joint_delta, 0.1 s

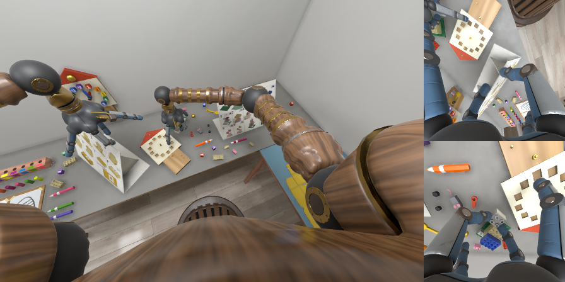R joints 9 67 -91 83 65 -88 18, 652 111 105, 3 -4 -100, 55 83 -2, 25, tips 0 -21 177, 115 0 177, 0 23 178, -116 0 177. L joints 79 98 -91 134 95 -83 81, 484 363 343, 0 0 -100, -89 -46 0, 39, tips 0 29 179, 146 0 158, 0 -30 179, -144 0 159. Torso joints 390. Base. Camera 102 -8 857, 48 -9 -87, -18 -98 0

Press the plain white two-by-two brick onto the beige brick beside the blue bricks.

R466515516424513519430485t500526483i500500500m500462474r500500500 Lt500499500i500500500m500500500r498500498 B500500500
